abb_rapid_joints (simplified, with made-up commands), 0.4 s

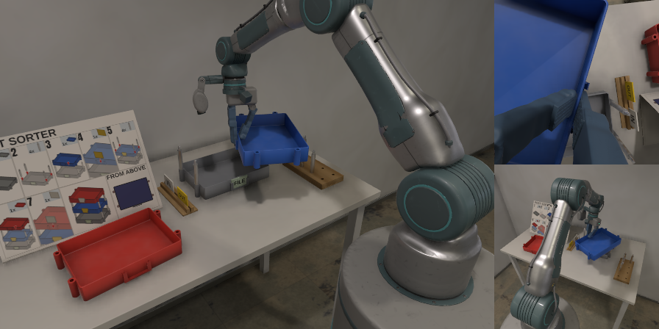R joints -19 41 79 6 70 25, 589 213 974, -20 3 -98, 15 99 0, 3. Torso joints 164. Camera -382 499 1465, 83 -27 -49, -31 -95 0
MoveAbsJ [-18.6,40.6,79.4,5.9,70.5,24.5], v10, fine, tool0;
g_MoveTo 2.5;
Set_torso [164.3];

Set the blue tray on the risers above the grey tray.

MoveAbsJ [-20.0,41.9,76.2,0.1,73.7,0.3], v60, fine, tool0;
g_MoveTo 0.0;
